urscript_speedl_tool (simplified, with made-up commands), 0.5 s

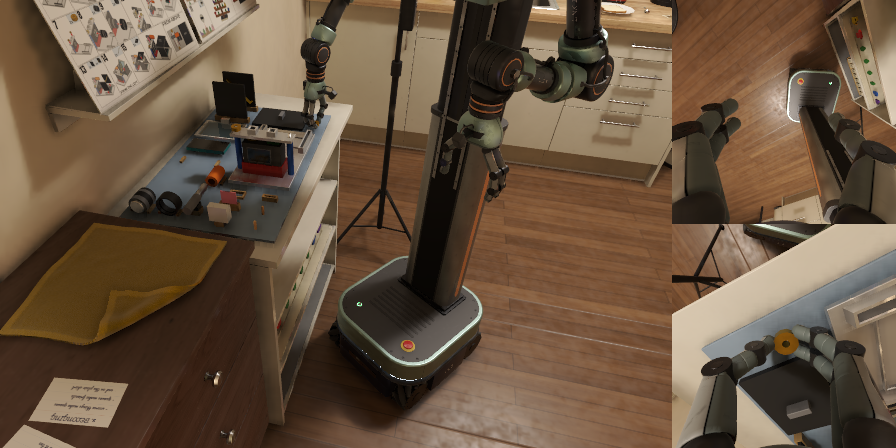R -50 752 1461, 0 100 0, -57 0 -82, 17, tips 0 -17 145, 12 17 146, -12 17 146. L 281 535 803, 0 100 0, -66 0 75, 100, tips 0 60 146, 12 -58 147, -12 -58 147. Base. Camera 789, 2 63 77, 100 -2 0

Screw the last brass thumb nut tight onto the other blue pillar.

right: speedl(in_tool([0.001, 0.001, -0.004, 0.00, 0.00, 0.00]), a=5)
right: rq_move(250)
right: set_thumb([0.000, -0.010, 0.005])
right: set_index([0.000, 0.006, 0.002])
right: set_middle([0.000, 0.006, 0.003])
left: speedl(in_tool([0.000, 0.000, 0.000, 0.00, 0.00, 0.00]), a=5)
left: rq_move(52)
left: set_thumb([0.000, 0.000, 0.000])
left: set_index([0.000, 0.000, 0.000])
left: set_middle([0.000, 0.000, 0.000])
set_base([0.000, 0.000, 0.000])
